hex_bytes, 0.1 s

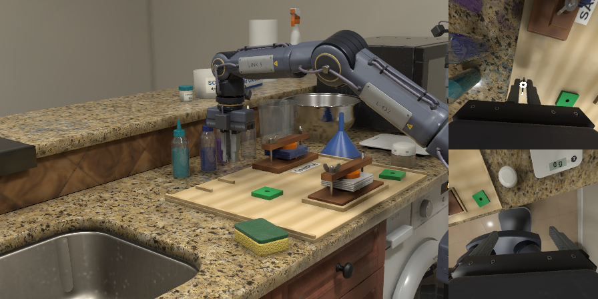R 584 222 1417, 0 100 0, 79 0 61, 110. L 8 367 1382, -1 100 0, 84 1 -54, 14. Base. Camera 1347, -1 24 97, 100 2 0

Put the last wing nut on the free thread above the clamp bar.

80080080080080080000081187872B7F87FE5F2FFF800800800
